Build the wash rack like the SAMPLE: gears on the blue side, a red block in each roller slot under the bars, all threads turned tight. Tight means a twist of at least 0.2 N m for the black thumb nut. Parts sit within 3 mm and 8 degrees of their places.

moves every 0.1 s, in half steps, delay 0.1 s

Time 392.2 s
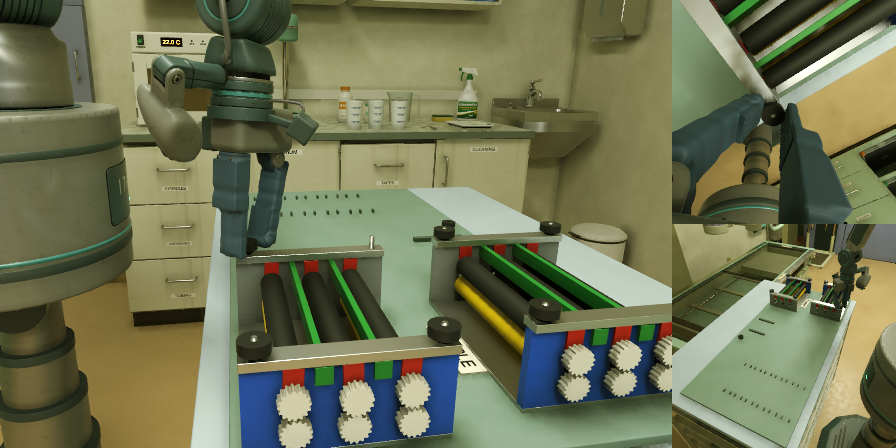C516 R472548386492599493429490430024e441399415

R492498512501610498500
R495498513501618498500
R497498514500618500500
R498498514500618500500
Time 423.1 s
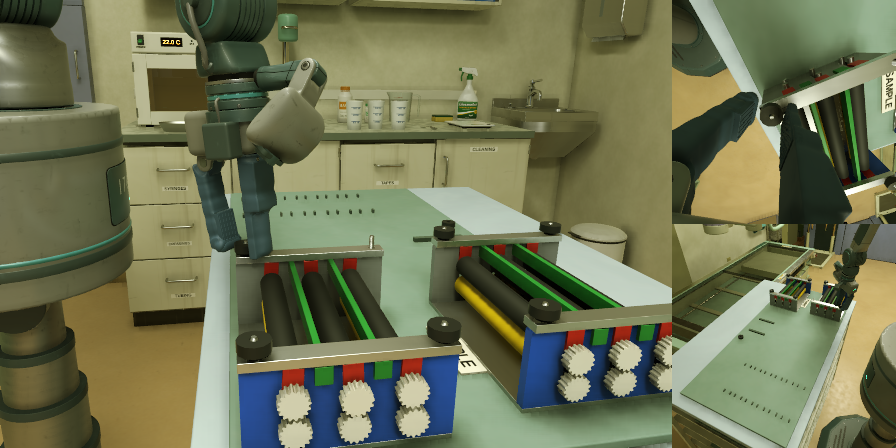C516 R477549387509599495588490454031e439398413

R500498504499460498500
R498496505500470500500
R497496503
hold
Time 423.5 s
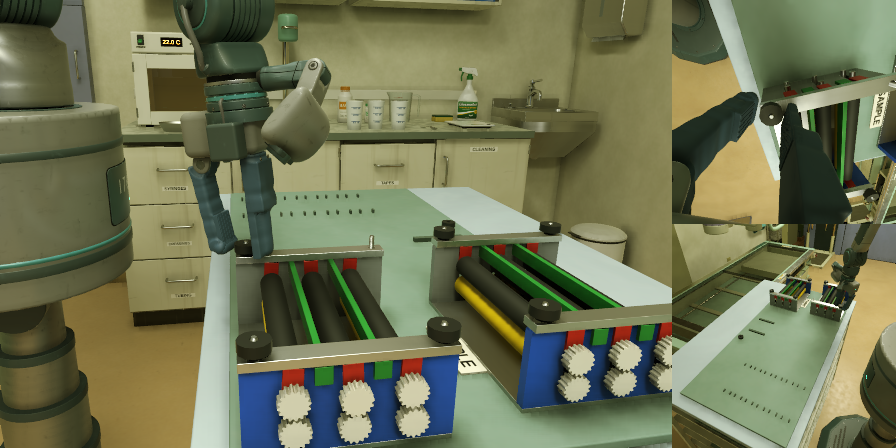C516 R478549387510599497595490471031e438398413

R496498501500500500469
hold
hold
hold
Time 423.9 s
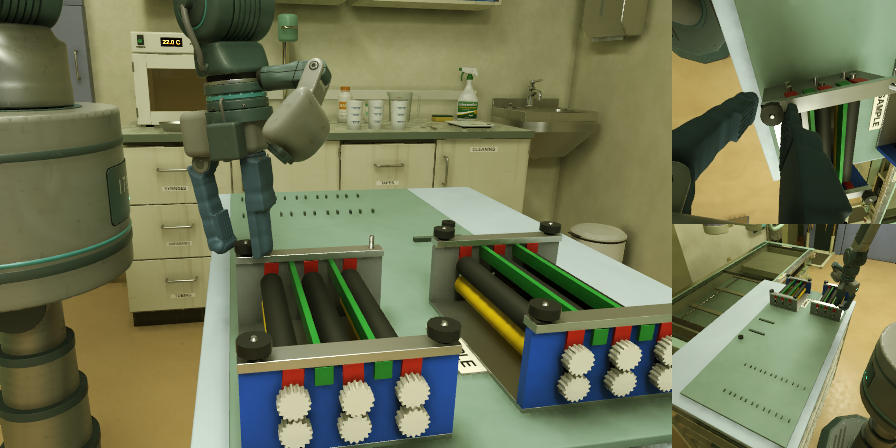C516 R478549387510599497595490472026e438398413

hold
hold
R494498502
R491498503500502500500
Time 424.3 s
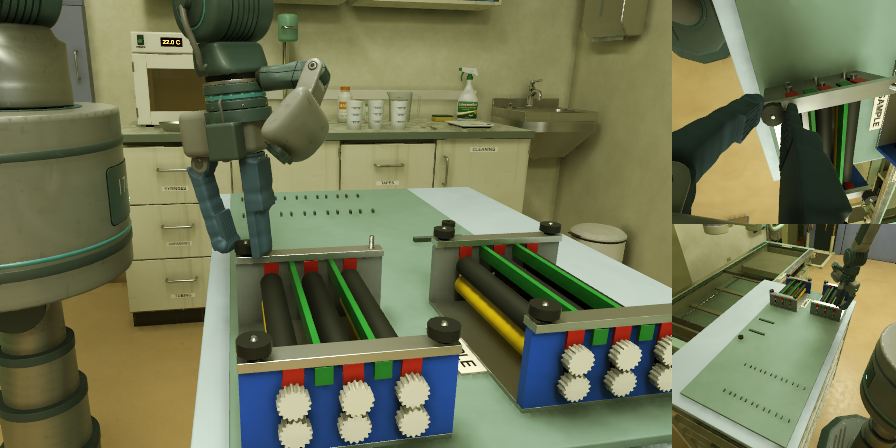C516 R477549387510599497595490472025e438398413

R489498504500506500500
R489498504500512500500
R489498504502520499500
R488498503502522499500
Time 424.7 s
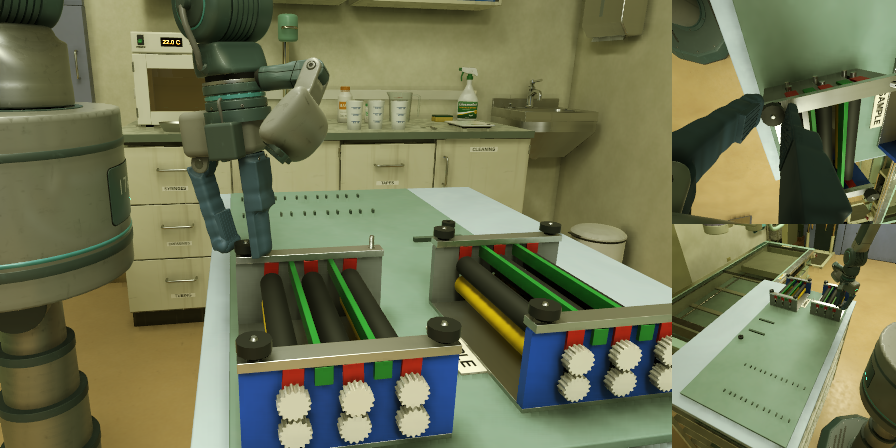C516 R477549387510599496594489467025e438397413

R488500503501518502500
R488500504501510502500
R488500504501508502500
hold
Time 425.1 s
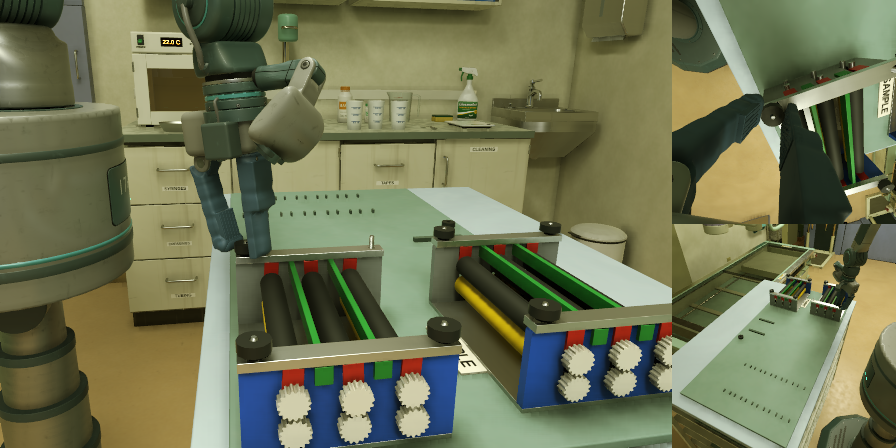C516 R477549387510599495590489458025e438397413

R489500504501506502500
R490500506501506502500
hold
hold
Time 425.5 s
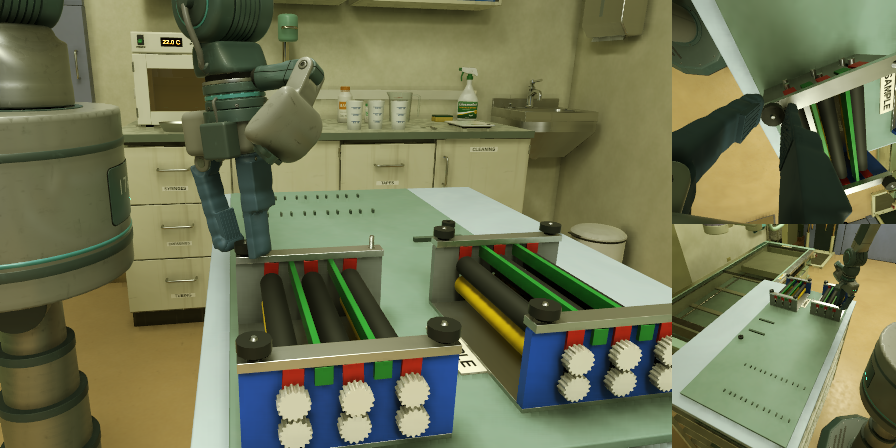C516 R477549387510599495588489455025e438397413

hold
hold
R495498503501502502510
R498498501501502502506
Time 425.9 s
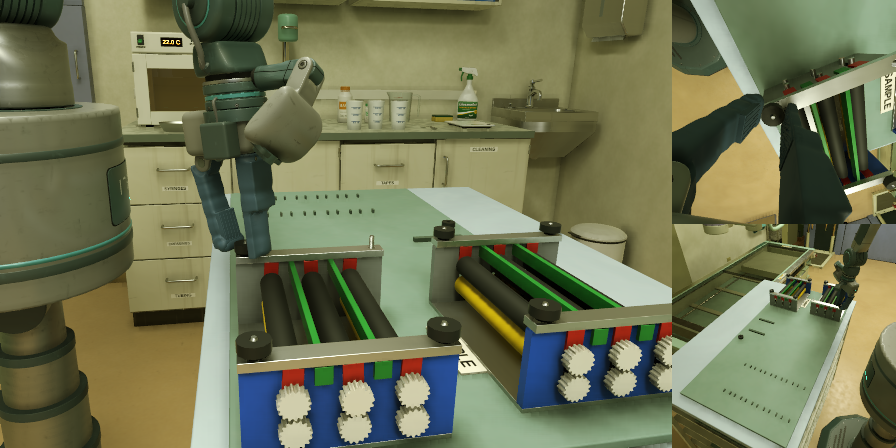C516 R477549387510599495588489454025e438397414

R500498500
hold
hold
hold
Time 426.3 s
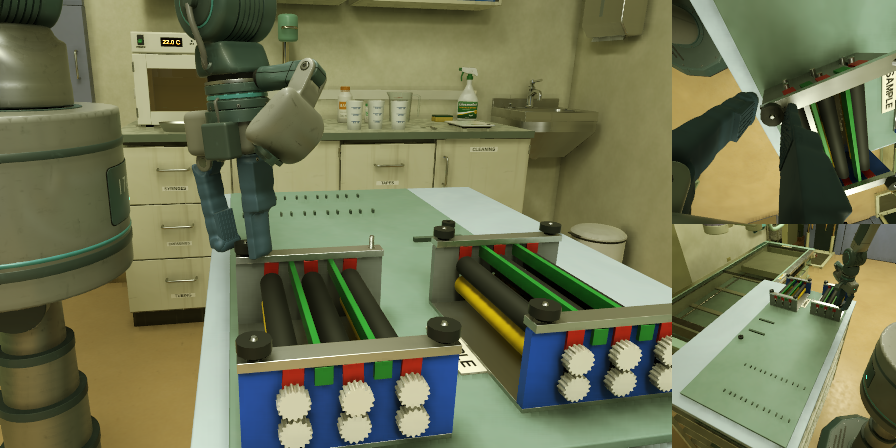C516 R477549387509599495588490454031e439398413

hold
R499496503499480498500
R500496504499462498500
R498498505500470500500
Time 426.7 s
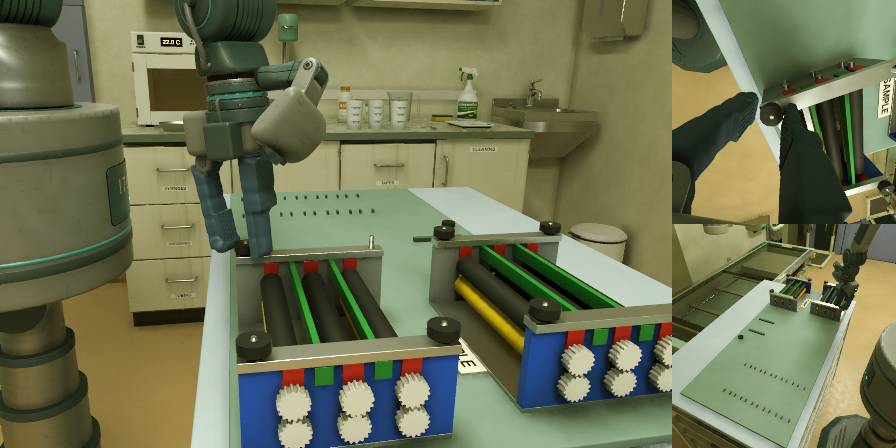C516 R478549387510599496594489466031e438398413

R497498503
hold
R498496501500500500469
hold
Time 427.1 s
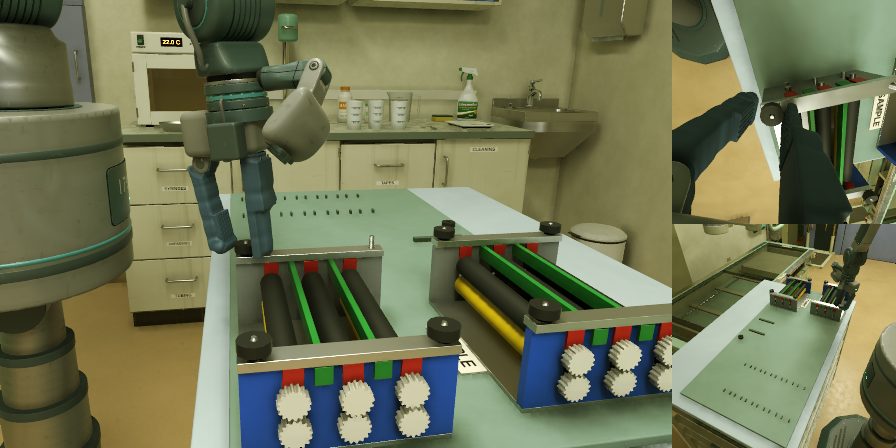C516 R478549387510599497595490471031e438398413

R498498501
hold
hold
hold
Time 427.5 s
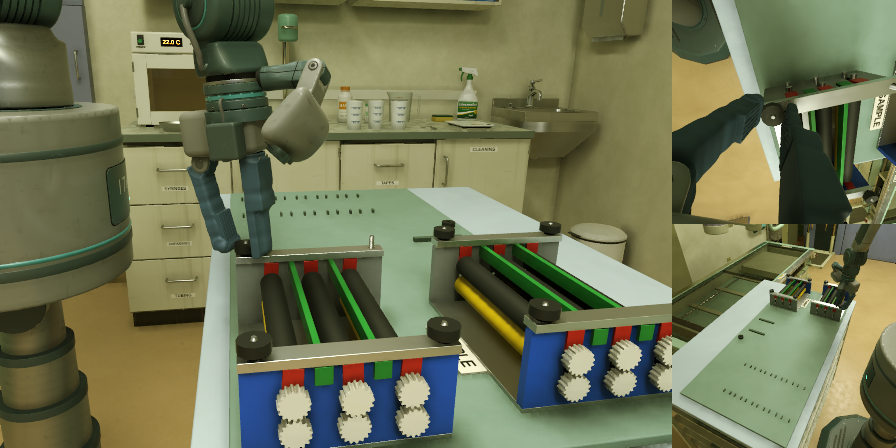C516 R477549387510599497595490471025e438398413

hold
R494498502
R489498504499502498500
R489498504499506498500
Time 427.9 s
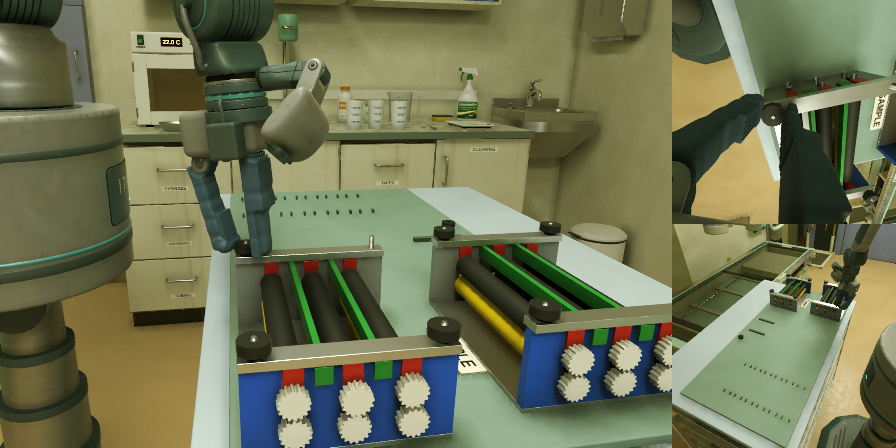C516 R477549387510599497595490471024e438398413

R488500502500512500500
R488500503500520500500
R488500503503522501500
R489500505503518501500
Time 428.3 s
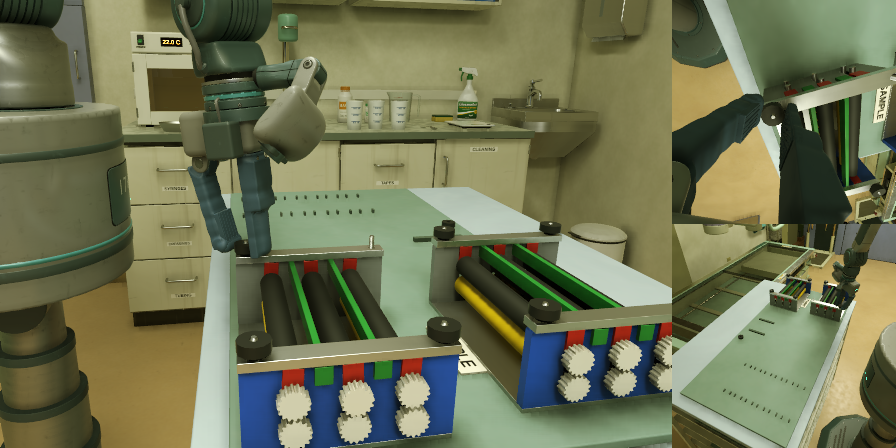C516 R477549387510599495592489463025e438397413

R488500504501512502500
R488500504500508500500
R489500504500506500500
R489500504501506502500
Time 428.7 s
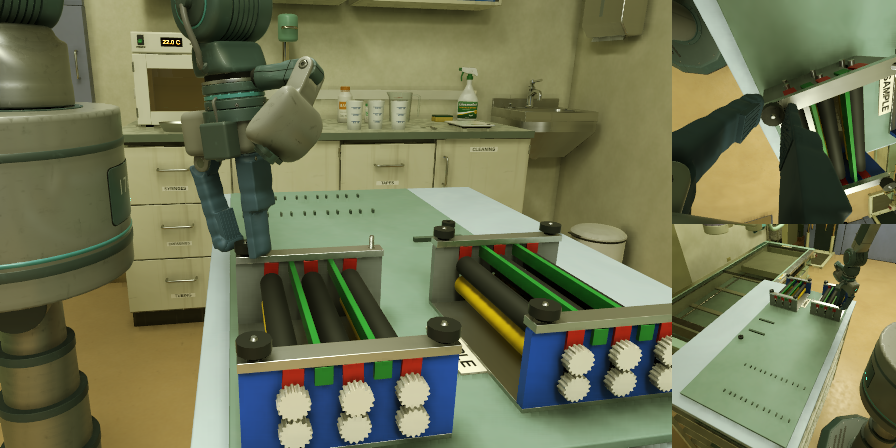C516 R477549387510599495589488456025e438397413

R489500504501506502500
hold
hold
hold
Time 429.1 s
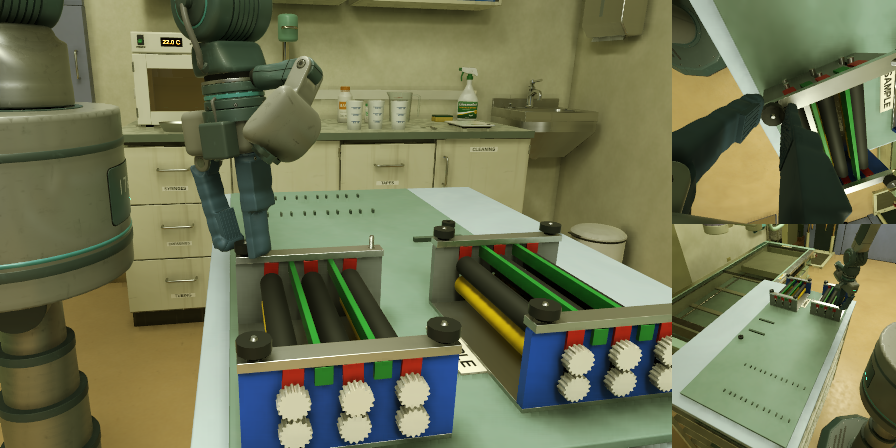C516 R477548387510599495588488454024e438397413

hold
R495500503501502502510
R498498501501502502506
R500498500
